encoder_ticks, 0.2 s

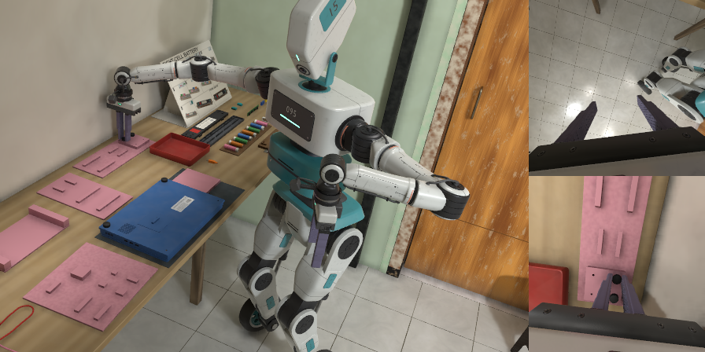R joints 65 73 -74 44 -89 79 -60, 395 -696 31, 0 0 -100, 50 -87 -1, 21. L joints 80 89 -70 133 -83 97 9, 304 355 175, 0 -1 -100, -57 -82 1, 94. Torso joints 369. Base. Camera 1185 1168 1094, -55 -66 -51, -81 58 12
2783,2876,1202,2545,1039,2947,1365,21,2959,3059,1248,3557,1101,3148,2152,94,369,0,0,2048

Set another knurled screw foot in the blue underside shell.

2784,2877,1202,2547,1038,2948,1366,10,2959,3059,1248,3557,1101,3148,2152,94,369,0,0,2048
